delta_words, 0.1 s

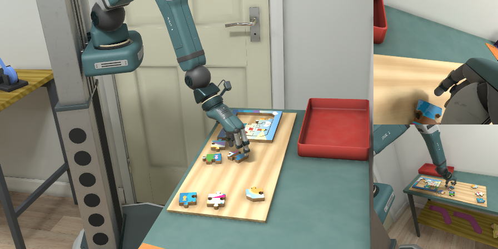R 84 656 1230, 16 99 7, 47 -1 -88, 43, tips 15 7 124, 15 86 125, 7 44 74. Camera 699, -4 42 91, 99 10 0

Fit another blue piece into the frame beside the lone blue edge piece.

R down 2 tipaway 0 close 1t500502500i500498500m500500500
